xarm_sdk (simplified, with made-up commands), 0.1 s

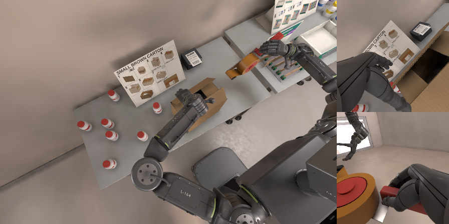R 510 -393 354, 70 63 -33, -5 50 86, 16, tips 13 22 104, 17 51 106, 4 50 105, -10 50 102, -23 49 92. L 522 66 323, 0 0 -100, -98 17 0, 81, tips 13 10 103, 18 -89 104, 4 -89 106, -11 -90 102, -23 -87 86. Base. Camera 287 266 1061, 31 -12 -95, -55 -83 -8
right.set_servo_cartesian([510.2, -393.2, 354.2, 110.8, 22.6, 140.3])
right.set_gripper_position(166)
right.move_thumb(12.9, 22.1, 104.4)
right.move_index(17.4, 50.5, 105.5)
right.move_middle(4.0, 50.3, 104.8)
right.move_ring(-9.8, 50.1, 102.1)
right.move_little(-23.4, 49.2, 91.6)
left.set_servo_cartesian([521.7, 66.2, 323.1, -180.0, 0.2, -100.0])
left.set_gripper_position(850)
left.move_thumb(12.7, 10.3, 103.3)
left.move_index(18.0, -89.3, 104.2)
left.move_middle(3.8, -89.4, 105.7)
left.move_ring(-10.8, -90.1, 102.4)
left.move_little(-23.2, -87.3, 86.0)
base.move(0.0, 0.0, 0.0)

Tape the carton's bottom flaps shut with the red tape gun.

right.set_servo_cartesian([516.5, -405.7, 292.0, 110.7, 23.1, 142.0])
right.set_gripper_position(6)
right.move_thumb(14.9, 60.6, 85.2)
right.move_index(16.5, 30.3, 96.3)
right.move_middle(4.2, 39.4, 98.9)
right.move_ring(-9.6, 47.0, 101.1)
right.move_little(-22.6, 45.9, 91.6)
left.set_servo_cartesian([522.2, 67.1, 291.4, -180.1, 0.0, -100.0])
left.move_thumb(12.5, 10.4, 103.7)
left.move_index(18.0, -89.3, 104.3)
left.move_middle(3.7, -89.3, 105.7)
left.move_ring(-10.8, -90.0, 102.4)
left.move_little(-23.4, -87.0, 85.9)
base.move(0.0, -0.1, 0.0)
